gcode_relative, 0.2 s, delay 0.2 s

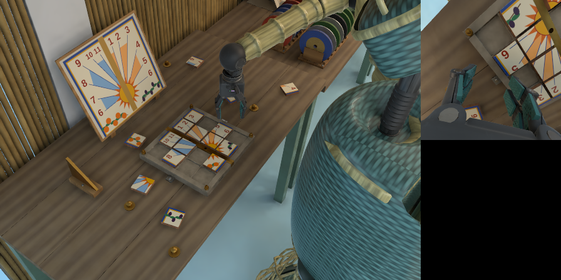R 591 -125 74, -1 0 -100, 69 72 0, 68. Base. Camera -109 682 1095, 47 -48 -74, -71 -71 0

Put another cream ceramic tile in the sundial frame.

G91 G1 X27.4 Y-33.2 Z-3.0 A0.0 B-0.2 C-16.9 S71.1
